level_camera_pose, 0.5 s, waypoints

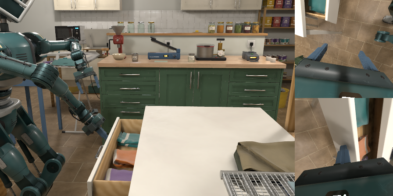R -203 570 1238, 66 75 -3, 75 -66 -3, 0. L -341 394 1549, 33 94 -11, -94 34 5, 99. Base. Camera 1312, 0 28 96, 100 0 0
R449642559566575497575434497000 L415599637533594489406534505099 B500500500

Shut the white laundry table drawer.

R466642559567575497575433497000
